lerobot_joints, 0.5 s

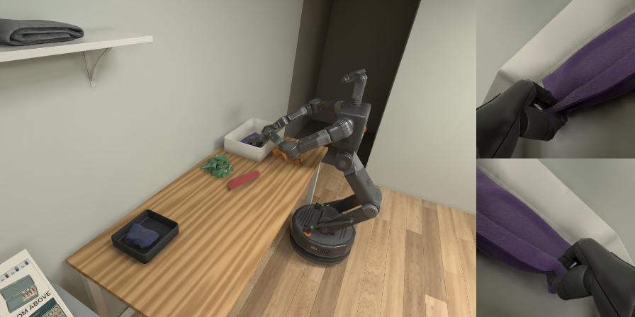R joints 78 23 -102 74 32 -51 81, 639 -97 32, 17 0 -98, 98 0 17, 3, tips 19 44 122, 15 64 126, 3 61 125, -12 56 122, -27 57 109. L joints 57 28 -66 77 23 -56 55, 639 151 31, 17 0 -99, -99 1 -17, 2, tips 24 -44 122, 22 -63 126, 4 -59 125, -13 -56 122, -28 -56 109. Torso joints 308. Base. Camera -147 1905 1052, 40 -77 -50, -87 -48 5
{"right_j1.pos": 78.3, "right_j2.pos": 22.7, "right_j3.pos": -102.1, "right_j4.pos": 74.4, "right_j5.pos": 32.0, "right_j6.pos": -50.8, "right_j7.pos": 80.8, "right_grip.pos": 3, "right_thumb_x.pos": 18.7, "right_thumb_y.pos": 44.4, "right_thumb_z.pos": 121.8, "right_index_x.pos": 15.1, "right_index_y.pos": 64.3, "right_index_z.pos": 125.8, "right_middle_x.pos": 2.9, "right_middle_y.pos": 61.0, "right_middle_z.pos": 124.9, "right_ring_x.pos": -12.3, "right_ring_y.pos": 56.3, "right_ring_z.pos": 122.0, "right_little_x.pos": -27.3, "right_little_y.pos": 57.1, "right_little_z.pos": 109.4, "left_j1.pos": 57.1, "left_j2.pos": 28.0, "left_j3.pos": -66.3, "left_j4.pos": 77.1, "left_j5.pos": 22.9, "left_j6.pos": -56.3, "left_j7.pos": 54.7, "left_grip.pos": 2, "left_thumb_x.pos": 24.4, "left_thumb_y.pos": -43.8, "left_thumb_z.pos": 122.0, "left_index_x.pos": 22.0, "left_index_y.pos": -63.0, "left_index_z.pos": 126.5, "left_middle_x.pos": 4.0, "left_middle_y.pos": -59.3, "left_middle_z.pos": 125.1, "left_ring_x.pos": -12.5, "left_ring_y.pos": -55.6, "left_ring_z.pos": 122.2, "left_little_x.pos": -27.7, "left_little_y.pos": -55.8, "left_little_z.pos": 109.3, "t1.pos": 308.4, "forward.pos": 0.0, "left.pos": 0.0, "turn_left.pos": 0.0}

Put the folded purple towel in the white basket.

{"right_j1.pos": 78.0, "right_j2.pos": 22.8, "right_j3.pos": -102.1, "right_j4.pos": 74.7, "right_j5.pos": 31.8, "right_j6.pos": -51.0, "right_j7.pos": 81.2, "right_grip.pos": 0, "right_thumb_x.pos": 18.5, "right_thumb_y.pos": 63.9, "right_thumb_z.pos": 112.3, "right_index_x.pos": 19.7, "right_index_y.pos": 45.3, "right_index_z.pos": 119.8, "right_middle_x.pos": 4.0, "right_middle_y.pos": 53.5, "right_middle_z.pos": 122.0, "right_ring_x.pos": -12.2, "right_ring_y.pos": 56.3, "right_ring_z.pos": 121.7, "right_little_x.pos": -27.3, "right_little_y.pos": 57.1, "right_little_z.pos": 109.4, "left_j1.pos": 56.8, "left_j2.pos": 28.1, "left_j3.pos": -66.4, "left_j4.pos": 77.2, "left_j5.pos": 22.6, "left_j6.pos": -56.3, "left_j7.pos": 54.9, "left_grip.pos": 0, "left_thumb_x.pos": 17.1, "left_thumb_y.pos": -50.3, "left_thumb_z.pos": 118.6, "left_index_x.pos": 20.4, "left_index_y.pos": -51.1, "left_index_z.pos": 122.5, "left_middle_x.pos": 4.0, "left_middle_y.pos": -55.7, "left_middle_z.pos": 123.1, "left_ring_x.pos": -12.5, "left_ring_y.pos": -58.1, "left_ring_z.pos": 121.2, "left_little_x.pos": -27.7, "left_little_y.pos": -60.3, "left_little_z.pos": 109.3, "t1.pos": 308.3, "forward.pos": 0.0, "left.pos": -0.1, "turn_left.pos": 0.0}
